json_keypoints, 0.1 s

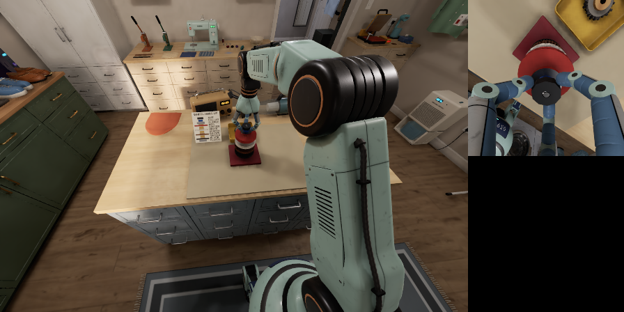R 571 90 215, 0 0 -100, 23 -97 0, 38, tips 0 -27 146, 26 9 146, -20 17 146. Base. Head -6 51. Camera 46 202 667, 62 -7 -78, -11 -99 0
{"arm": {"points": [571.1, 89.6, 335.3, 564.3, 117.9, 215.3, 577.8, 61.3, 215.3], "thumb": [0.0, -27.2, 145.8], "index": [25.9, 8.7, 146.0], "middle": [-20.4, 17.4, 145.8]}, "base": [0.0, 0.0, 0.000], "head": [-0.109, 0.892]}

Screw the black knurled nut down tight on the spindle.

{"arm": {"points": [571.2, 89.5, 335.2, 562.3, 127.7, 215.2, 579.9, 51.2, 215.2], "thumb": [0.0, -37.7, 146.3], "index": [33.4, 17.7, 146.5], "middle": [-31.9, 19.9, 146.3]}, "base": [-0.1, -0.1, 0.000]}
